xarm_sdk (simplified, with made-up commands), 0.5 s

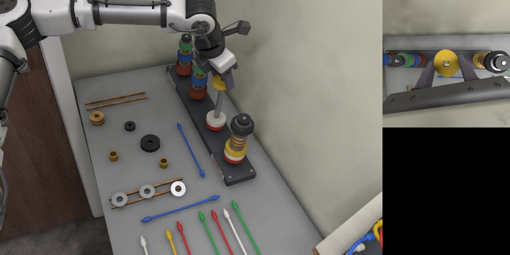R 852 -65 1020, 40 -14 -90, -32 -95 0, 52. Base. Camera 250 -369 1555, 57 36 -74, 61 -79 8
arm.set_servo_cartesian([852.3, -64.7, 1020.3, 179.8, -25.4, -18.7])
arm.set_gripper_position(400)
base.move(0.0, 0.0, 0.0)

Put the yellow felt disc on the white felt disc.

arm.set_servo_cartesian([854.6, -64.9, 1003.1, 179.7, -25.4, -18.5])
arm.set_gripper_position(381)
base.move(0.1, 0.0, 0.0)
